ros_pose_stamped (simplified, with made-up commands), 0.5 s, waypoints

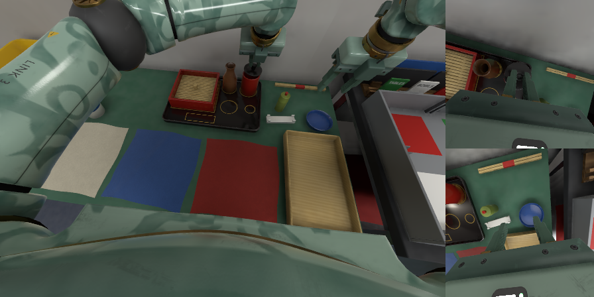R 535 -265 145, 19 1 -98, 0 -100 -1, 54. L 651 -54 124, 46 0 -89, 1 -100 0, 14. Base. Head 6 64. Camera 177 6 438, 43 4 -90, 10 -100 0
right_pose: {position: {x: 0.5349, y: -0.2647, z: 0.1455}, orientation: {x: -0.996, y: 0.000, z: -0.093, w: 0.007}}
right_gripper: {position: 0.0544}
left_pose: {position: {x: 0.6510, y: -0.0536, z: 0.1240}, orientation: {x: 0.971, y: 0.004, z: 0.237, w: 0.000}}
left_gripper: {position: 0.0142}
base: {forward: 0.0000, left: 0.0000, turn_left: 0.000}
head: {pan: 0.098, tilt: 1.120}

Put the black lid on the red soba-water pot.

right_pose: {position: {x: 0.5348, y: -0.2646, z: 0.1455}, orientation: {x: -0.995, y: 0.000, z: -0.101, w: 0.005}}
left_pose: {position: {x: 0.6518, y: -0.0484, z: 0.1200}, orientation: {x: 0.973, y: 0.011, z: 0.231, w: 0.027}}
left_gripper: {position: 0.0095}
base: {forward: 0.0002, left: 0.0002, turn_left: 0.000}
head: {pan: 0.099, tilt: 1.118}
